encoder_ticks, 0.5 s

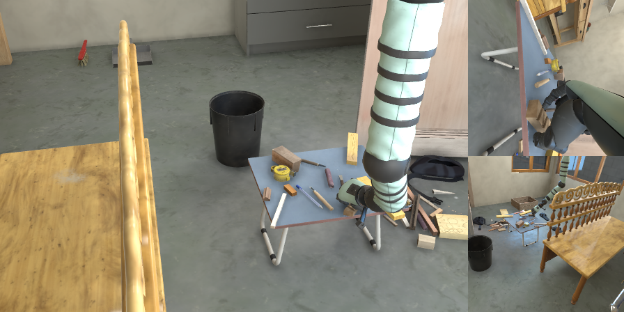R joints 103 -11 56 -33 3 -76, 75 -323 282, -19 -60 -78, 90 -43 11, 27, tips 15 17 124, 23 76 126, 5 43 74, -11 40 66, -27 38 60. Torso joints 20. Base. Camera 33 1046 1330, 25 -80 -55, -96 -29 -2
3222,1920,2683,1671,2084,1184,27,15,17,124,23,76,126,5,43,74,-11,40,66,-27,38,60,20,0,0,2048

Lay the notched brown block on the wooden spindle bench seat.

3223,1925,2673,1670,2088,1181,19,15,24,124,22,68,126,5,43,74,-11,40,66,-27,38,59,20,0,0,2048
